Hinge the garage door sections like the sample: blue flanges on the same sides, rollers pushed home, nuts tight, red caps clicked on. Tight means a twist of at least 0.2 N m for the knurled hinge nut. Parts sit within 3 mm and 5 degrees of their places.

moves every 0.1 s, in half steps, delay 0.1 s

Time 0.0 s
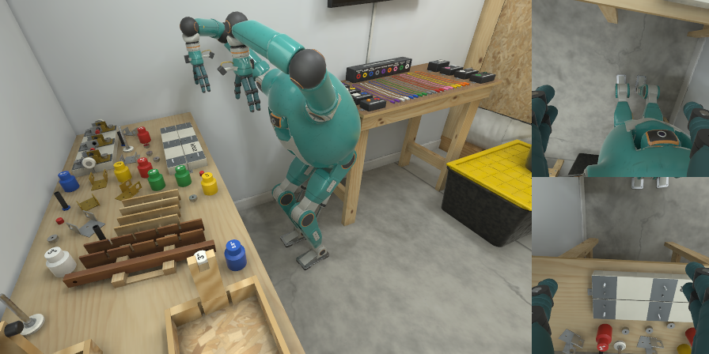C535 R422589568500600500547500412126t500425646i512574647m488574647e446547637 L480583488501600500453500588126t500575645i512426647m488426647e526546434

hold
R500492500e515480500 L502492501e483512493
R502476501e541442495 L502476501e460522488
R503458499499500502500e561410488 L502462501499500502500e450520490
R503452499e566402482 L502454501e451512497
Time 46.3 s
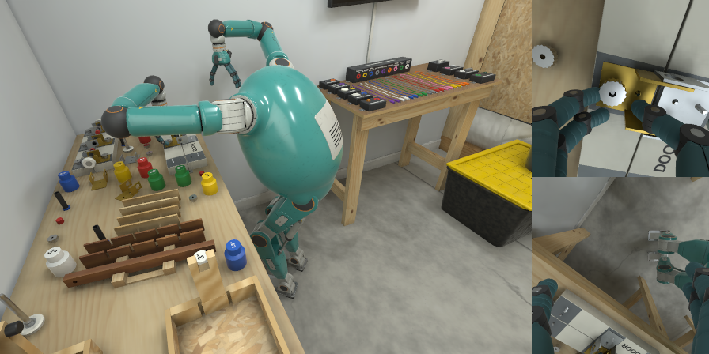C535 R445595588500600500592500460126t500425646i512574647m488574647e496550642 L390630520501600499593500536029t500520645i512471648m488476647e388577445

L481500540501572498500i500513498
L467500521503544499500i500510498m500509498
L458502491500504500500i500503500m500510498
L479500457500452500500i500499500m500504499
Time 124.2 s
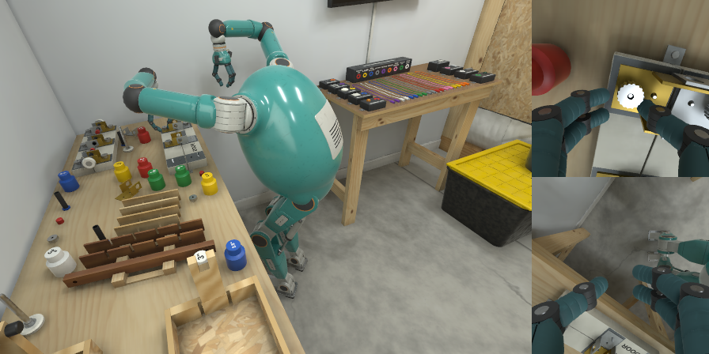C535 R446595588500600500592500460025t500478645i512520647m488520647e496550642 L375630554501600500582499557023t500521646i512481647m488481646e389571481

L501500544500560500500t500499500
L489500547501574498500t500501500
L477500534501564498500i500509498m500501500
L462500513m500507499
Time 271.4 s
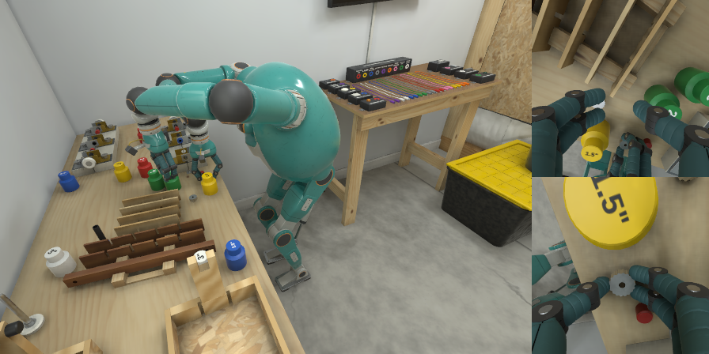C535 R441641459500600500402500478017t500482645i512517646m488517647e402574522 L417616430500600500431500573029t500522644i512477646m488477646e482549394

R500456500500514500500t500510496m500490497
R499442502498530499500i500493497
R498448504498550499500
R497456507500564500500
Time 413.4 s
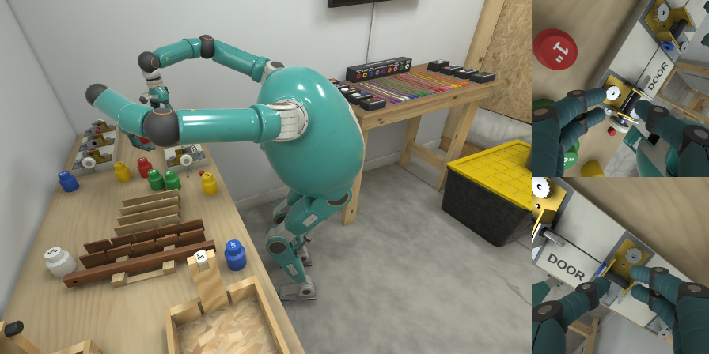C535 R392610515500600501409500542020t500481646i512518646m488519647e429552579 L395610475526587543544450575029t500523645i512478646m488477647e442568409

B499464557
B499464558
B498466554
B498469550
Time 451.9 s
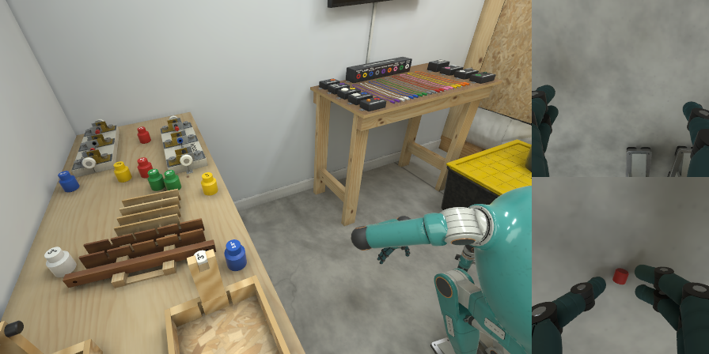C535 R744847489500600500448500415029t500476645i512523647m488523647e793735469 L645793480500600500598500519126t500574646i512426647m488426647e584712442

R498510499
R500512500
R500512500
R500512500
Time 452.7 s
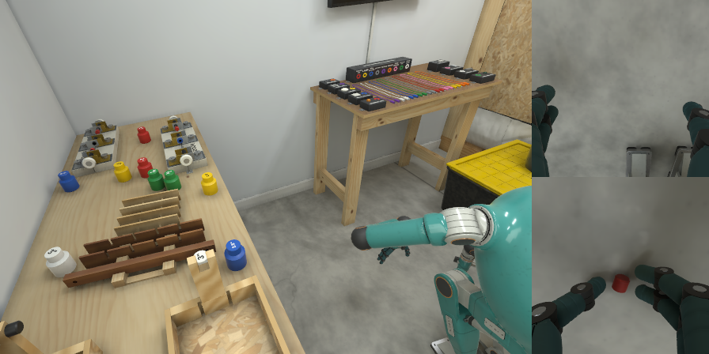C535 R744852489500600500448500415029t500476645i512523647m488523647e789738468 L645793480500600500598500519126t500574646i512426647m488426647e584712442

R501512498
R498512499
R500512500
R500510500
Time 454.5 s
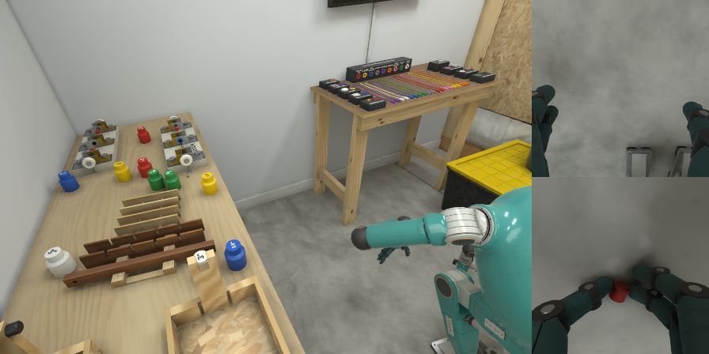C535 R744856488500600499448499415014t500484646i512516647m488515647e785739468 L645793480500600500598500519126t500574646i512426647m488426647e584712442

Ri500494500
Ri500495500
Rt500510496i500494497m500491497
Rt500520491i500488494m500483494
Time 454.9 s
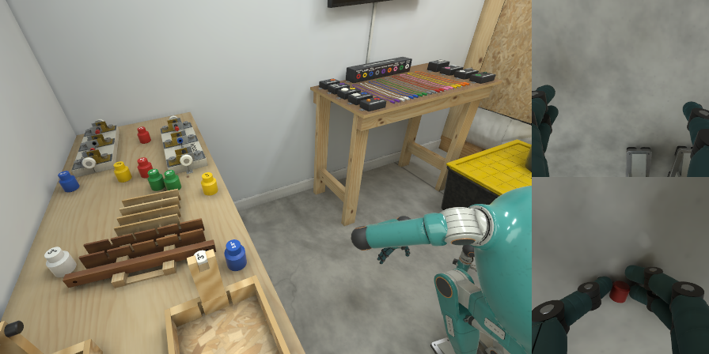C535 R744856489500600500448500415013t500484645i512512646m488516647e786739468 L645793480500600500598500519126t500574646i512426647m488426647e584712442

Rt500526487i500483491m500478491
R501486503t500522489i500487494m500477490
R499454502t500519490i500493497m500475489e537478515
R495422507t500518491m500472487
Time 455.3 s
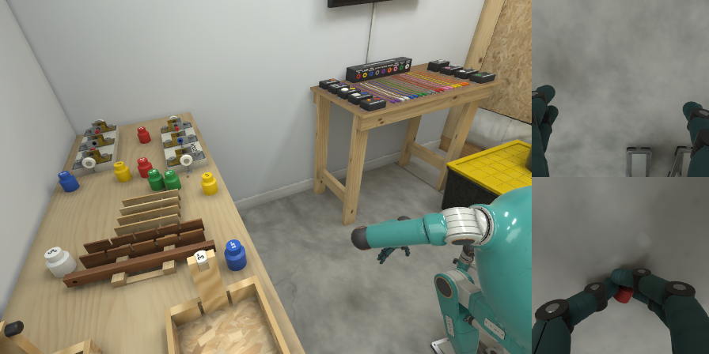C535 R744849489500600500448500415000t500491643i512499640m488518648e789737469 L645793480500600500598500519126t500574646i512426647m488426647e584712442

R492400514i500496499
R489392517
R488390519
R488390519e536454532
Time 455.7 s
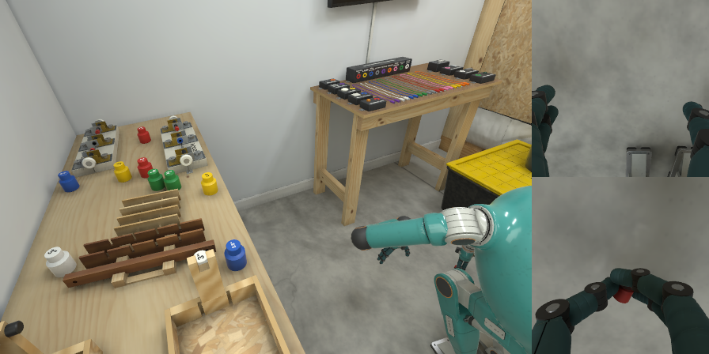C535 R742829492500600500448500415000t500491643i512498641m488518647e801728474 L645793480500600500598500519126t500574646i512426647m488426647e584712442

R488390519e530452536
R487392521i500496498m500471487
R488398519
R489408517
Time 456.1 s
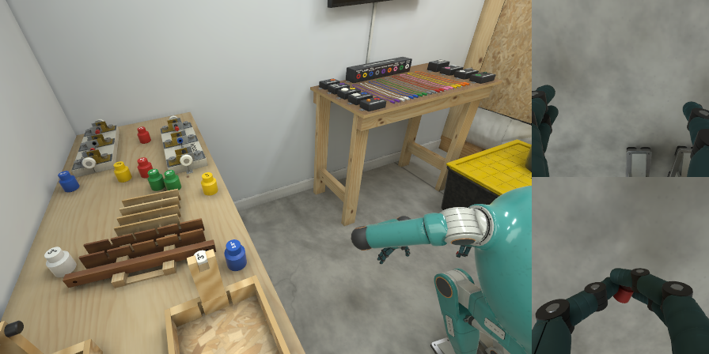C535 R739806496500600500448500415000t500491643i512498641m488517648e806719480 L645793480500600500598500519126t500574646i512426647m488426647e584712442

R492424514
R494450508
R496476505
hold
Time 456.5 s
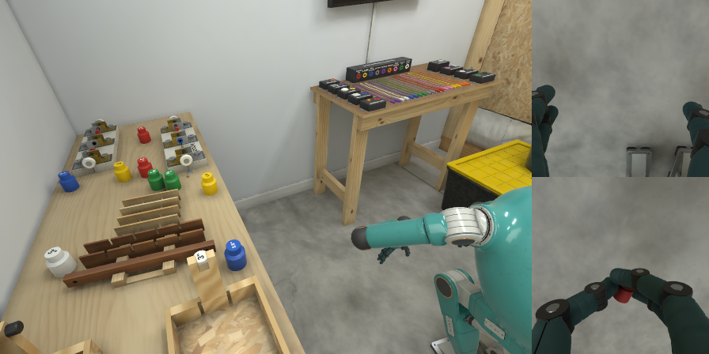C535 R738794499500600500448500415000t500491643i512498641m488517648e808715483 L645793480500600500598500519126t500574646i512426647m488426647e584712442

Rt500518492m500470486
hold
hold
hold
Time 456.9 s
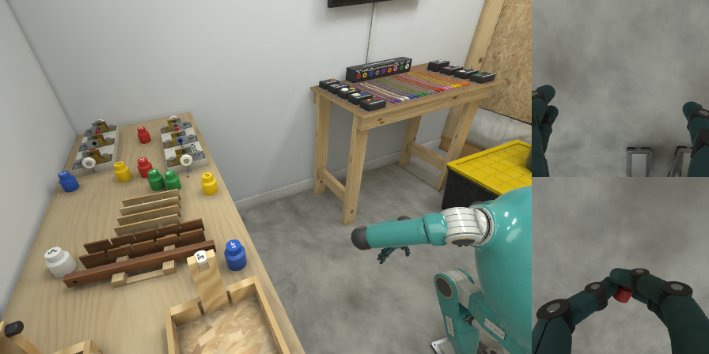C535 R738794499500600500448500415000t500490644i512498641m488517648e808715483 L645793480500600500598500519126t500574646i512426647m488426647e584712442

R500496500 L500496500
R500488500e501492492 L500488500e504492495
R500478500e500486485 L499478502e506482492
R500472500e499480480 L499470502e506472490
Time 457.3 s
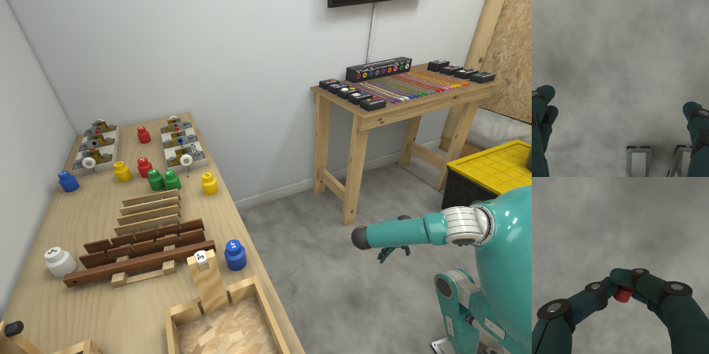C535 R738791499500600500448500415000t500490644i512498641m488517648e808713482 L645790480500600500598500519126t500574646i512426647m488426647e585710441

R499466502e498472480 L500466500e506466490
R501456503e498464480 L500458500e506458490
R500450500e499460480 L500450500502500501500e506452492
R500448500e499460482 L499448502e506452492
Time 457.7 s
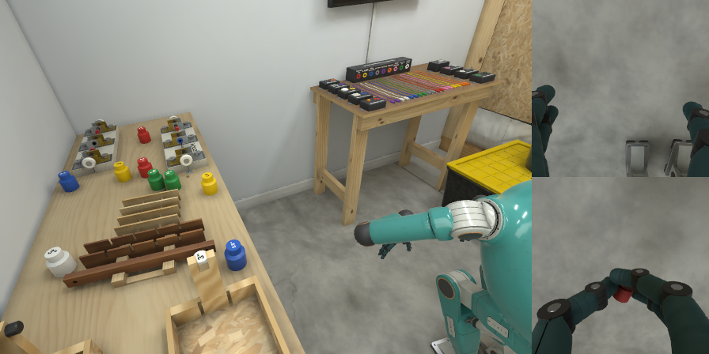C535 R738782499500600500448500415000t500490644i512498641m488517648e807706478 L645781480500600501598500520126t500574646i512426647m488426647e586701439

R499450502502500501500e498458484 L500452500e506454492
R500454500e497458486 L500454500e506454492
R500462500e496460488 L500460500e507456494
R500462500e496462490 L499460502e507456494
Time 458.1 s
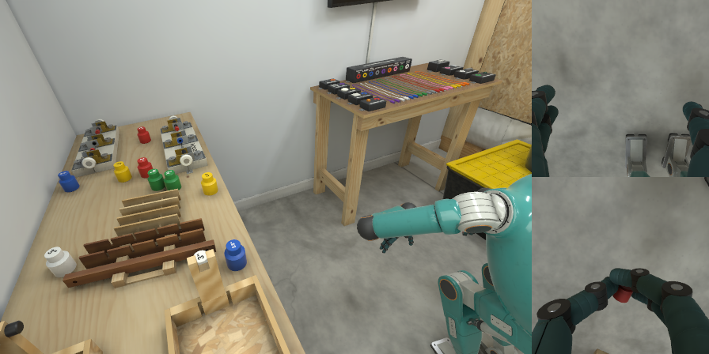C535 R738771499500600501448501415000t500490644i512498641m488517648e807697475 L644770481500600501598500520126t500574646i512426647m488426647e587691437

R500458500e496460490 L500458500e507456494
R500460500e496460490 L500460500e507458494
R500464500e496462490 L500464500e507458494
R500460500e496462490 L500460500e507458494
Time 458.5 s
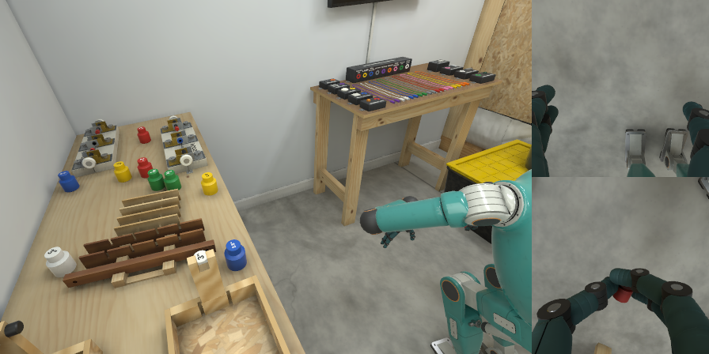C535 R738764499500600501448501415000t500490644i512498641m488517648e806689473 L645762481500600501598500520126t500574646i512426647m488426647e589682436

R500458500e495460491 L500460500e504458495
R500462500e497462492 L500462500e504460495
R500460500e496462494 L500460500e503458497
R500458500t500517491m500470485e496462494 L500458500e503458497
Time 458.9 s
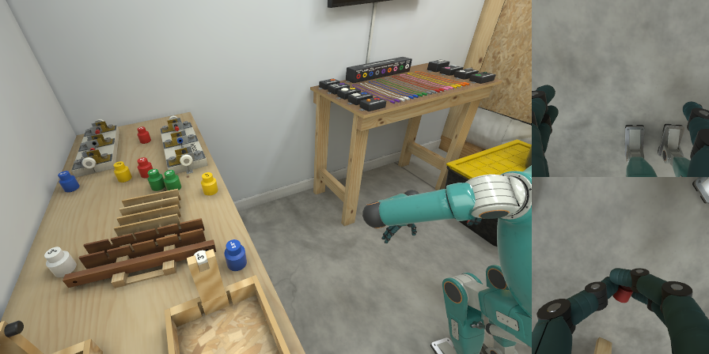C535 R738753499500600501448501415000t500490644i512498641m488517648e805680471 L644752481500600501598500519126t500574646i512426647m488426647e589673435

R500460500e496462494 L500460500e503460497
R500464500e496464494 L500462500e503462497
R500464500e496464494 L500464500e503462497
R500460500e498462495 L500460500e503460497
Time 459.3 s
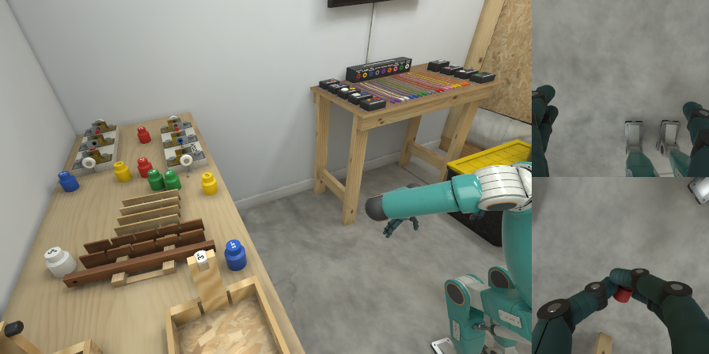C535 R738746499500600501448501415000t500490644i512498641m488517647e804672469 L645745481500600501598500520126t500574646i512426647m488426647e590664434

R500456500e498462495 L500456500e502458496
R500458500e498462495 L500460500e503460497
R500460500e498462495 L500460500e503458497
R500460500e496462494 L500460500e503458499
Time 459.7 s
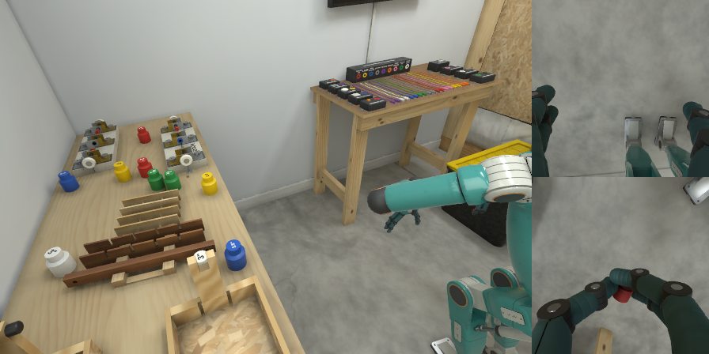C535 R738736499500600501448501415000t500490644i512498641m488517647e804664468 L645735481500600501598500519126t500574646i512426647m488426647e591655433

R500456500m500469484e497460497 L500456500e503456499
R500456500e497460497 L500456500e503456499
R500458500e498460495 L500456500e503456497
R500460500e496460494 L500462500e503458497
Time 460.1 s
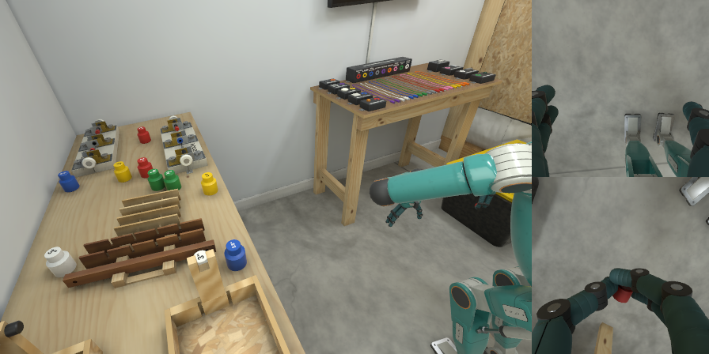C535 R738728499500600501448501415000t500490644i512498641m488517647e804655467 L645727481500600501598500519126t500574646i512426647m488426647e591646433

R500458500e496458494 L500458500e503456497
R500458500e496458494 L500458500e503456497
R501462498498500499500e495460491 L498462499e506456496
R501470498e492462488 L499470497e509458495
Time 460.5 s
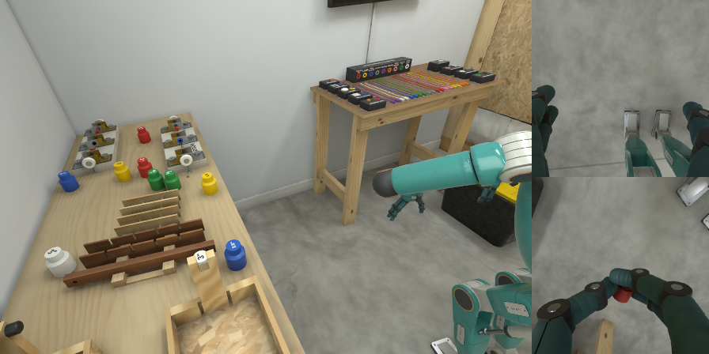C535 R738718499500600500448500415000t500490644i512498641m488517647e803646466 L644717481500600501598500520126t500574646i512426647m488426647e592636432

R499478497e492466488 L502478496e510466496
R502488496e495480491 L501488498498500499500e508480497
Re499494493 L502496496e505492498
R501500498 L501500498
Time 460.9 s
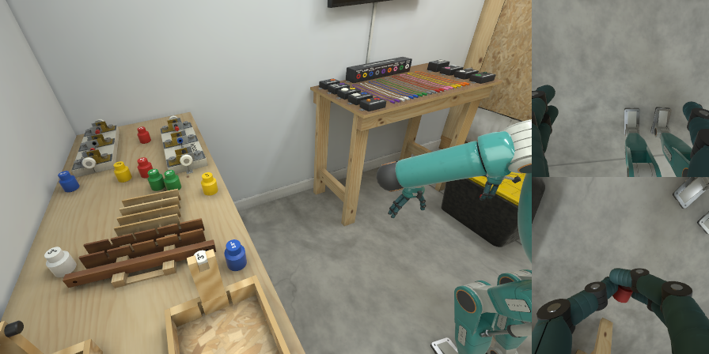C535 R738716498500600500448500415000t500490644i512498641m488517647e801642463 L645715480500600500598500520126t500574646i512426647m488426647e594631431

R499496502500500500500
hold
L499496502
R499496502 L499496502t500498500i500502500m500501500
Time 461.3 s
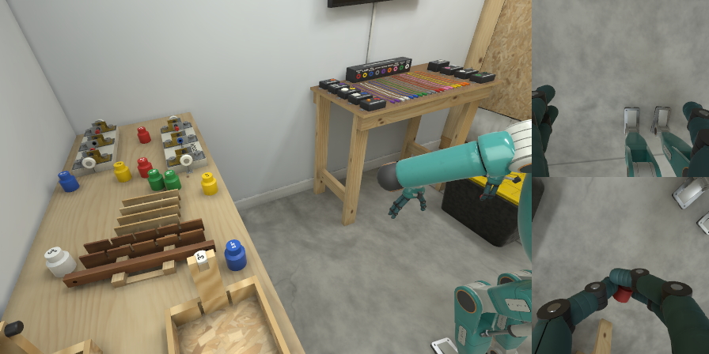C535 R738716498500600499448500415000t500490644i512498641m488517647e801642464 L645715480500600500598500519126t500574646i512426647m488426647e594631431

R500470504497492501500 L508472506500490500500t500490500i500510500m500510500
R503430508494480500500 L523438512500476500500t500488500i500512500m500512500
R505398513490470498500 L535408519500464500500t500489500i500511500m500511500
R505382513486466498500 L542394519500458500500t500492499i500511499m500510499
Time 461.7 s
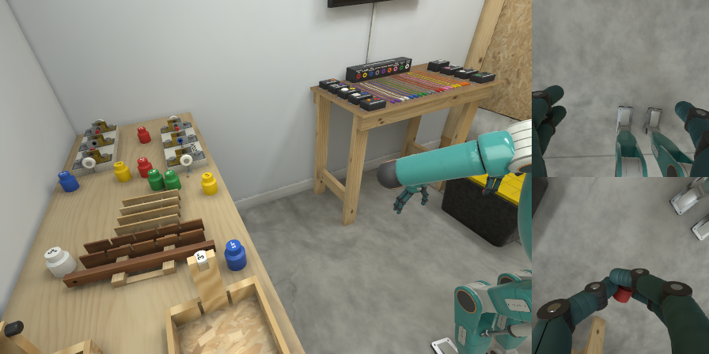C535 R739704500501600496459496409000t500490644i512498641m488517647e803636468 L649704482500600500594500535108t500563646i512438647m488438647e594629434

R507370516485462500500t500517492m500468483 L545384523500454500500t500494500i500511500m500511500
R507370514484462502500 L545384523500454500500t500495500i500511500m500511500
R505370513484462502500e504420549 L545384523500454500500t500494500i500512500m500512500
R505372515484462502500e502398553 L545384521498454499500t500493500i500512500m500511500e527466554
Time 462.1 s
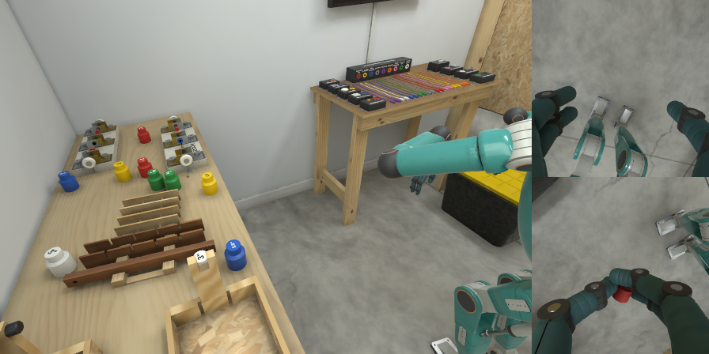C535 R740672503503599484490484402000t500489645i512497640m488516647e805621478 L660676487500600500574500567086t500555646i512453647m488452647e598624443

R507372516483462504500t500517492m500470484e504380549 L545384523498456499500t500492500i500512500m500511500e522434563
R507372514483462504500e501378539 L545384523500456500500t500492500i500512500m500512500e517400570
R507372514484464507500e496384531 L543384522500454500500t500492500i500512500m500512500e519390564
R505372513484464508500t500516492i500499499m500471485e491386522 L543384522500452500500t500491500i500511500m500512500e525394554
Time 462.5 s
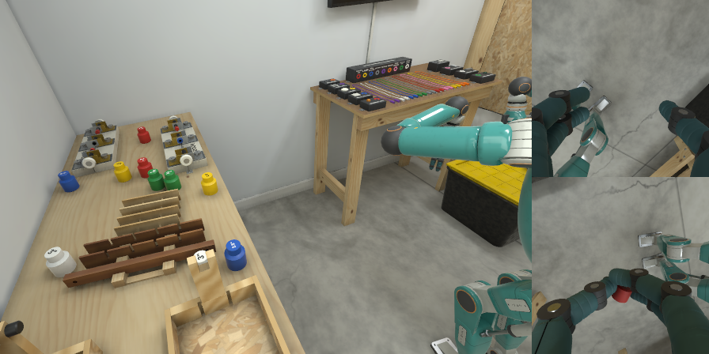C535 R742645506505596474518473405000t500489645i512497640m488516647e805596487 L669651492500600500548500588063t500546646i512466647m488465647e603606457

R505370513484464508500e486384514 L545384523500452500500t500491500i500505500m500505500e533398546
R505370513484464508500e480388507 L545384521501454498500t500490500i500504500m500505500e536396539
R505374513484464508500i500498499e475394503 L545384521499454497500t500488500e539400531
R505378513483466510500t500518492e474402500 L543384522499454497500t500497499i500504499m500504499e543394522
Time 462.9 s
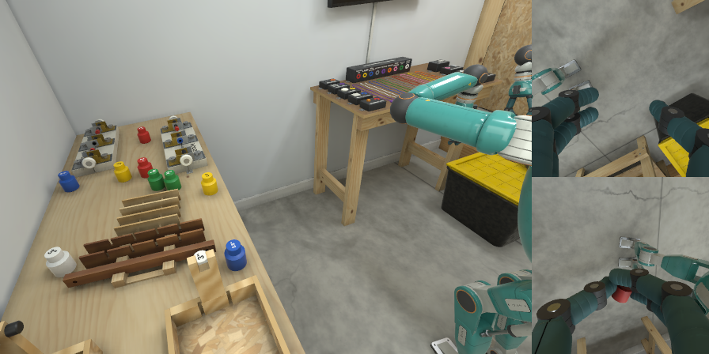C535 R743618509508593464544464418001t500489645i512497640m488516647e801572489 L679626496500600499515501599046t500534646i512471647m488471647e610584465

R504392512487470510500t500518491m500470484e472418495 L541388521500456500500t500499500i500501500m500501500e546398515
R503412510490476509500e474434494 L542390519500458500500t500496499i500502499m500503499e550404510
R504448506491484505500e483460495 L536408517500464500500t500485497i500509498m500510498e547426506
Rt500517492m500471485 L529424514500470500500t500496500i500499500m500499500e539432499
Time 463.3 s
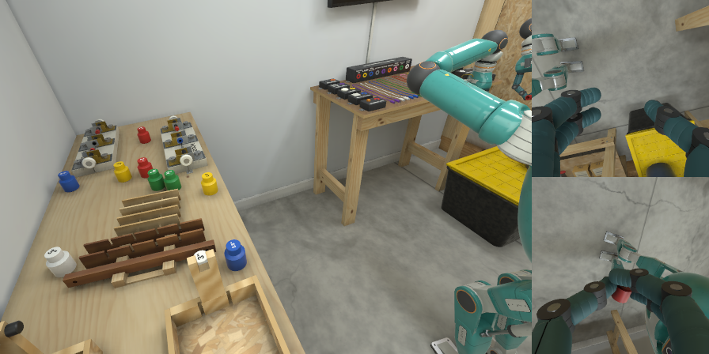C535 R744602510508590458557461428001t500489645i512497640m488516647e796557488 L686606500500600499488501599038t500529645i512474646m488475646e621564468

R500496500 L518450509501480498500t500500501i500498501m500497501e523446497
R498500499 L507480503
L500498500
hold
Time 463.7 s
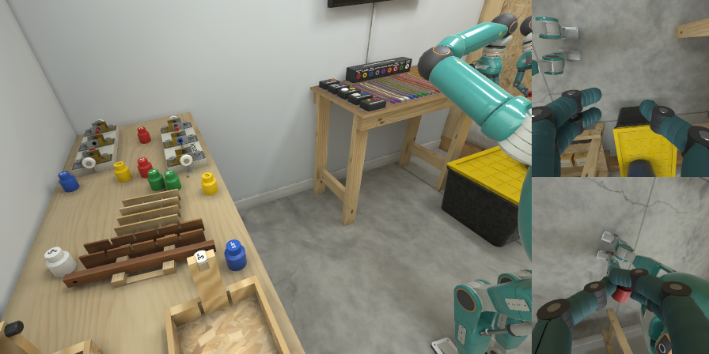C535 R744602510508590458558461428001t500489645i512497640m488516647e796557488 L688600501500600500479500598040t500529646i512473647m488472647e624557467

hold
hold
B501501502
B507505510
B517512525
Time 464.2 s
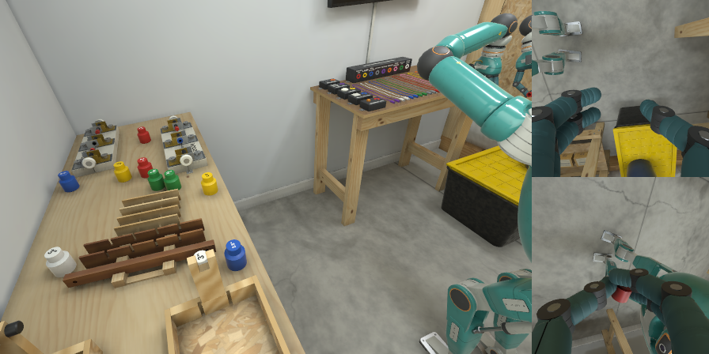C535 R741601512509591459559462429001t500489645i512497640m488516647e794557489 L685599502500600500477500597040t500529646i512472647m488472647e622557467

B528520540
B536527553
B542532562
B546535567
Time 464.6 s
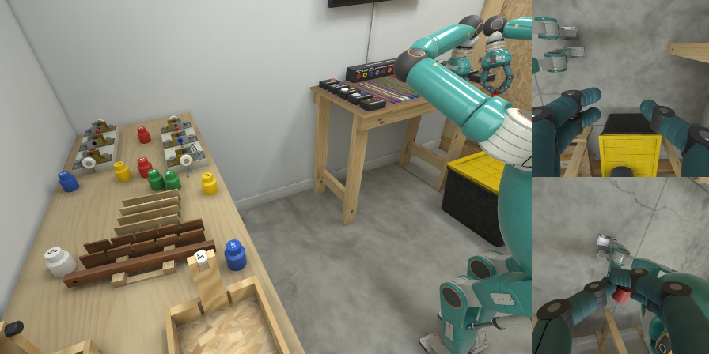C535 R703602529516590460570461440001t500489645i512497640m488516647e764557512 L650600509500600500461500592040t500529646i512472647m488472647e597557464

B546536568
B545535567
B541532562
B535527553
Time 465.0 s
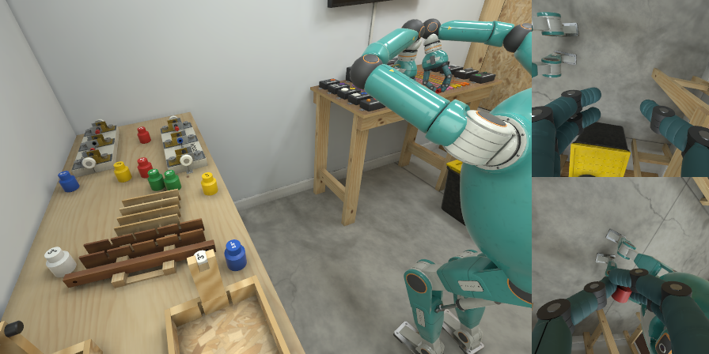C535 R661602539523590464579461453001t500489645i512497640m488516647e719557536 L613600511501600500446501584040t500529646i512472647m488472647e564557455

B527521540
B517513525
R507498499 B507505511
B507501510
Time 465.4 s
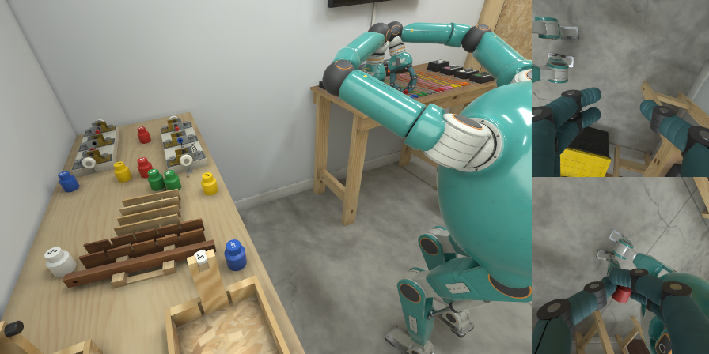C535 R640602541526590466583461460001t500489645i512497640m488516647e697557543 L594600508501600500439501579040t500529646i512472647m488472647e551557449

B518502521
B533506538
L486508507498500499500 B546510552
B555512563
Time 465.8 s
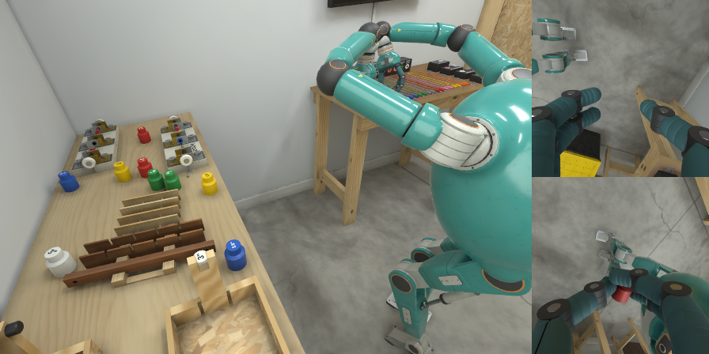C535 R619602546529590469587462469001t500489645i512497640m488516647e675557554 L577600509500600500431500573040t500529646i512472647m488472647e539557446

B559513569
B559514571
B558514568
B553512562
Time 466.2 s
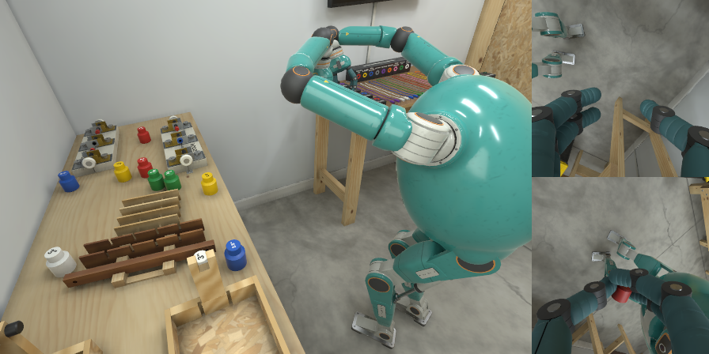C535 R566602549536590476592461490001t500489645i512497640m488516647e625557569 L533600504500600500416500555040t500529646i512472647m488472647e515557435

L498500499 B544509552
B533507540
B519504523
B508501510
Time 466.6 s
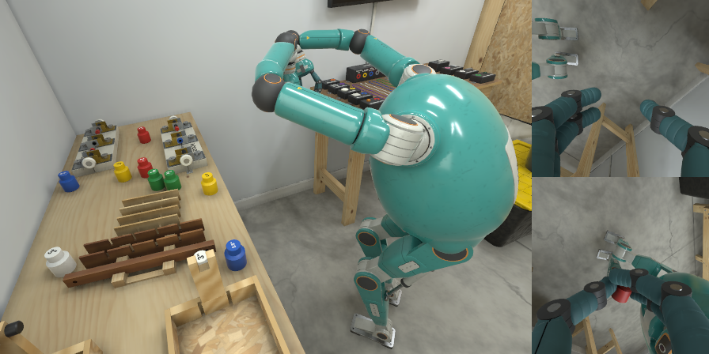C535 R543602547538590480592461499001t500489645i512497640m488516647e595557572 L515600498501600500411501546040t500529646i512472647m488472647e501557426

B509498511
B519494524
B534491541
B546489554
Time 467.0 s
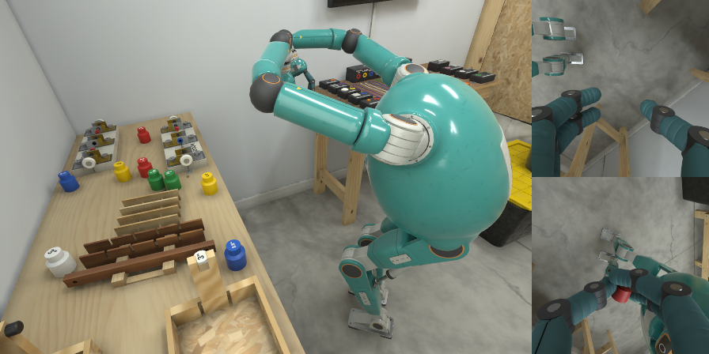C535 R532601546539591483592462505001t500489645i512497640m488516647e580557576 L507599496500600500408500540040t500529646i512472647m488472647e497557423

Ri500499499m500472486 B554488563
B559487570
B560487570
B557487568
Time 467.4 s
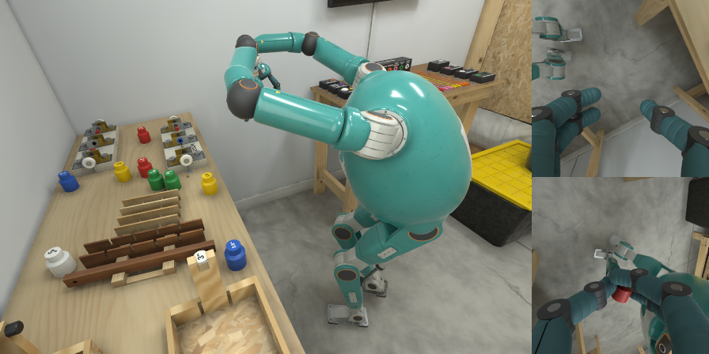C535 R487602542542590492588461526001t500489645i512498640m488516647e534557581 L475600487500600500402500518040t500529646i512472647m488472647e484557415

B552488562
Rt500518491i500497499m500471485 B544490552
B533492539
B520495525
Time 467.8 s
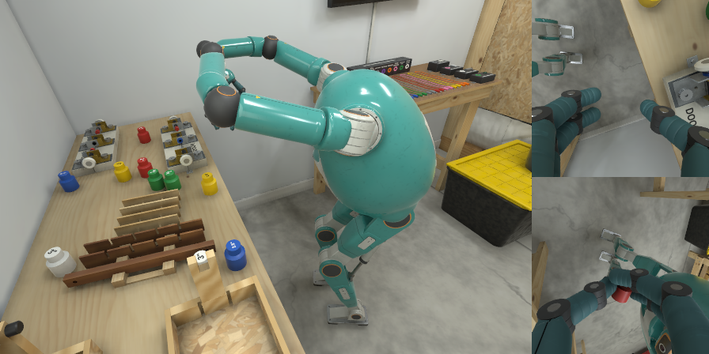C535 R460602533543590498584461539000t500489645i512497640m488516647e497557578 L455600477501600500400501504040t500529646i512472647m488472647e474557406

B508498511
B504496508
Rt500516492i500499499m500472486 B509491516
B518484528
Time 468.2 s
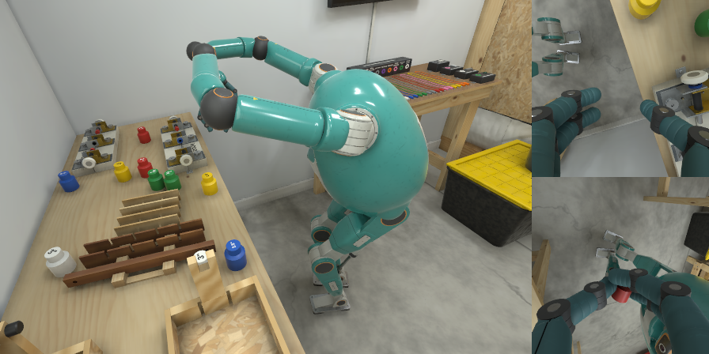C535 R457601531542591500583462541000t500489645i512497640m488516647e489557577 L454599475500600500400500501040t500529646i512472647m488472647e473557405

B526478539
B532473548
B537470555
B539468559
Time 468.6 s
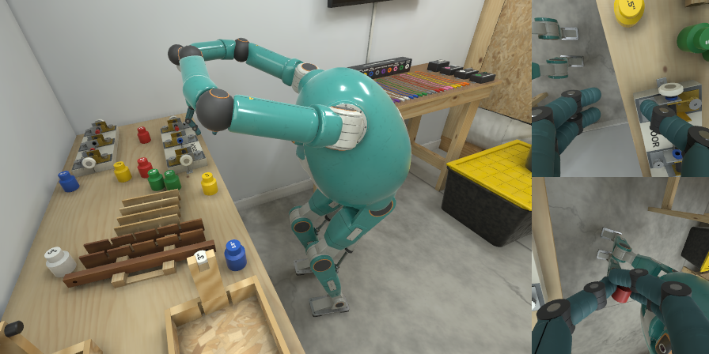C535 R433601525542590506575461554001t500489645i512497640m488516647e463557576 L440600469500600500401500485040t500529646i512472647m488472647e471557403

B540468560
B539469558
B537470556
B533473551
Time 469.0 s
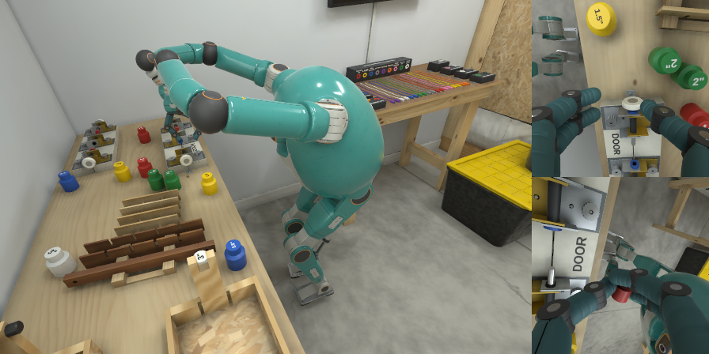C535 R409602513541590514564461566001t500489645i512497640m488516647e429557569 L425600459500600500405500468040t500529646i512472647m488472647e467557400

B527477542
B521482532
Rt500517492 B514488522
R504498500499500502500 B506495510
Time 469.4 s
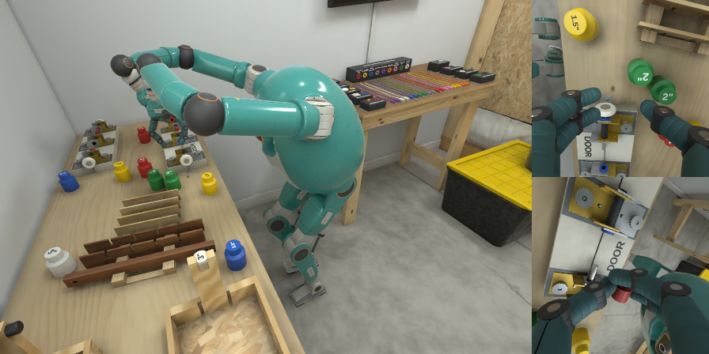C535 R398602506540590517558461571001t500489645i512497640m488516647e410557562 L418600454501600500408501460040t500529646i512472647m488472647e466557397

hold
hold
hold
hold
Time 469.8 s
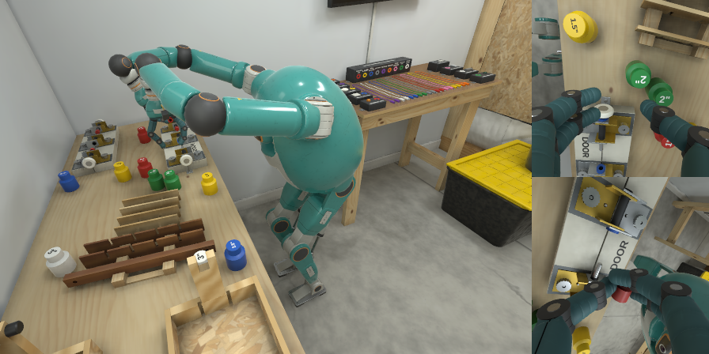C535 R399601506539591517559462571001t500489645i512497640m488516647e410557562 L419600453500600500408500460040t500529646i512472647m488472647e466557397

hold
hold
hold
R508530501e501500507 L498534516500502500500t500494500i500505500m500506500
